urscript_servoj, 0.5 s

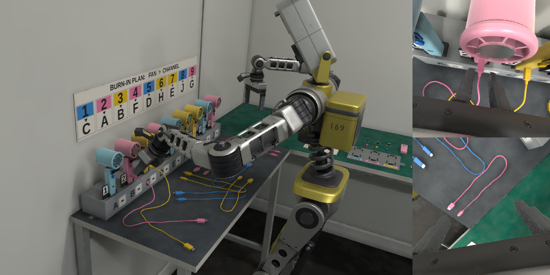R joints 96 73 -93 107 93 -92 -23, 405 -358 226, 0 0 -100, 83 -55 0, 110. L joints 49 70 -58 101 56 -54 34, 531 377 144, 59 -1 -81, -1 -100 0, 24. Torso joints 459. Base. Camera -254 1376 808, 43 -82 -39, -87 -49 6
servoj([1.6786, 1.2768, -1.6258, 1.8649, 1.6184, -1.6082, -0.3999]) # right
rq_move(0) # right
servoj([0.8471, 1.2161, -1.0101, 1.7596, 0.9807, -0.9430, 0.5982]) # left
rq_move(199) # left
set_torso([0.459])
set_base([0.000, 0.000, 0.0000])

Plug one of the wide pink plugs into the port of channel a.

servoj([0.7961, 1.3774, -1.0060, 1.7436, 1.5575, -0.8524, -0.2951]) # left
rq_move(157) # left
set_base([0.000, 0.000, -0.0003])
